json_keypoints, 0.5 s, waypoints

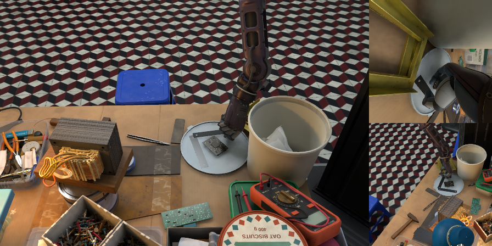R 195 -370 19, 19 -57 -80, 64 69 -34, 7, tips 14 25 91, 15 53 92, 6 37 55, -8 35 48, -18 34 44. Camera 750 46 740, -49 -51 -71, -70 71 -2
{"arm": {"points": [172.8, -301.6, 114.6, 186.8, -379.7, 23.6, 204.1, -361.2, 14.3], "thumb": [13.7, 25.5, 90.6], "index": [15.0, 53.1, 92.2], "middle": [5.6, 36.9, 55.0], "ring": [-8.3, 34.9, 48.3], "little": [-18.3, 34.2, 43.6]}}

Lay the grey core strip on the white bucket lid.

{"arm": {"points": [190.4, -305.5, 182.2, 197.7, -391.2, 94.5, 232.8, -355.6, 78.3], "thumb": [12.1, 8.4, 92.6], "index": [12.5, 70.7, 93.0], "middle": [5.6, 36.8, 62.1], "ring": [-8.3, 34.1, 53.3], "little": [-18.4, 33.6, 46.9]}}
